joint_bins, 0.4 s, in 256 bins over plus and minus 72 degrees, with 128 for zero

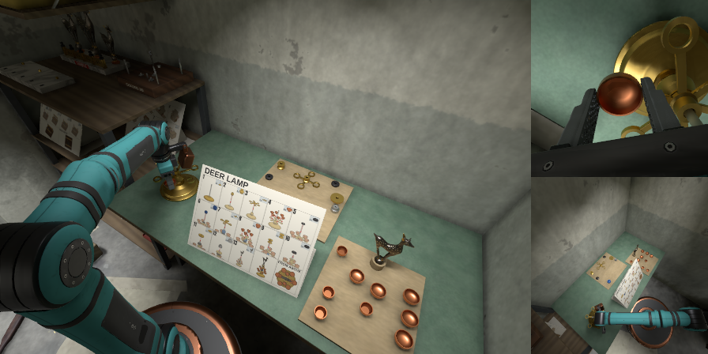R joints -17 -8 115 0 72 65, 541 147 108, 0 0 -100, 74 67 0, 45. Camera -76 -372 805, 72 16 -67, 24 -97 2

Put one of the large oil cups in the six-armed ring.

128 128 128 128 128 128 130
